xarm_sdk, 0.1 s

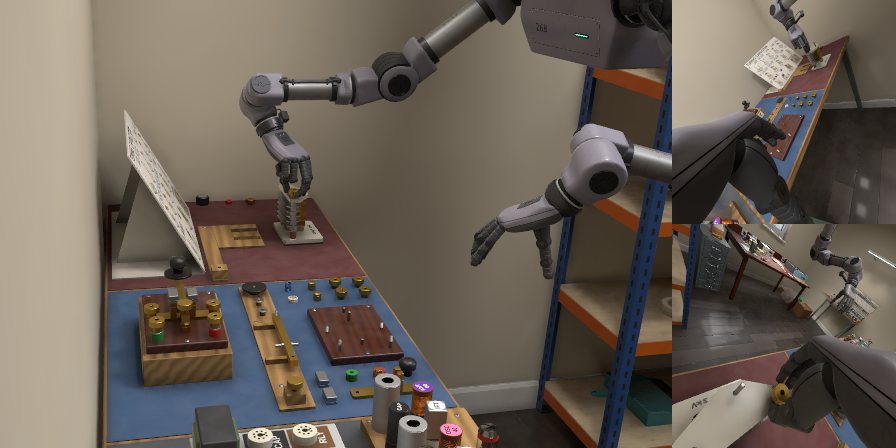R 499 -358 135, -2 4 -100, -40 91 5, 28, tips 15 25 124, 22 68 126, 5 69 125, -11 40 66, -27 38 59. L 369 289 188, 3 -4 -100, -64 77 -5, 96, tips 15 12 123, 26 -105 124, 5 -106 125, -16 -106 122, -40 -102 103. Base. Camera 1228 1324 721, -42 -84 -34, -90 43 5
right.set_servo_cartesian([499.0, -358.2, 134.6, 177.2, -0.2, -156.3])
right.set_gripper_position(251)
right.move_thumb(15.1, 24.8, 124.5)
right.move_index(22.3, 67.7, 125.6)
right.move_middle(5.0, 68.5, 125.5)
right.move_ring(-11.3, 39.9, 65.8)
right.move_little(-27.0, 37.6, 59.4)
left.set_servo_cartesian([368.8, 288.6, 188.5, -177.0, 0.0, -140.2])
left.set_gripper_position(850)
left.move_thumb(15.0, 12.0, 123.1)
left.move_index(25.9, -105.4, 124.4)
left.move_middle(5.0, -106.2, 125.3)
left.move_ring(-16.1, -106.3, 121.7)
left.move_little(-39.7, -102.0, 103.2)
base.move(0.0, 0.0, 0.0)

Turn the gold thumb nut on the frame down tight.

right.set_servo_cartesian([499.2, -355.9, 134.6, 177.2, -0.2, -158.3])
right.set_gripper_position(172)
right.move_thumb(15.1, 29.8, 124.5)
right.move_index(21.3, 61.7, 125.6)
right.move_middle(5.0, 63.5, 125.5)
right.move_ring(-11.5, 39.6, 65.7)
right.move_little(-27.2, 37.8, 59.0)
left.set_servo_cartesian([368.5, 288.8, 188.8, -177.0, 0.0, -140.2])
base.move(0.1, 0.0, 0.0)
